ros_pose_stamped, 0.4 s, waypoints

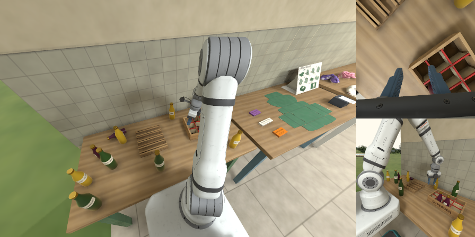R 483 -167 192, 12 14 -98, 78 -63 0, 46. Base. Camera -1 119 769, 65 -27 -71, -39 -92 0
pose: {position: {x: 0.4829, y: -0.1665, z: 0.1922}, orientation: {x: -0.898, y: -0.429, z: -0.086, w: 0.039}}
gripper: {position: 0.0461}
base: {forward: 0.0000, left: 0.0000, turn_left: 0.000}

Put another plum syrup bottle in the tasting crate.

pose: {position: {x: 0.5017, y: -0.0182, z: 0.1912}, orientation: {x: -0.913, y: -0.401, z: -0.064, w: 0.027}}
